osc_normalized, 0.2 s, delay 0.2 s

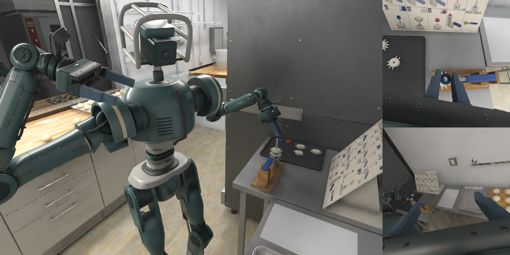R 230 -243 553, 67 64 -37, 67 -74 -8, 110. L 281 488 194, 58 -1 -81, -2 -100 0, 21. Base. Camera 721 -463 677, -68 60 -41, 68 73 -5

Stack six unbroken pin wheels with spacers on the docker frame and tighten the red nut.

[0.000, 0.000, 0.000, 0.000, 0.000, 0.000, -1.00, 0.001, -0.001, -0.006, 0.000, 0.000, 0.000, 1.00, 0.000, 0.000, 0.000]
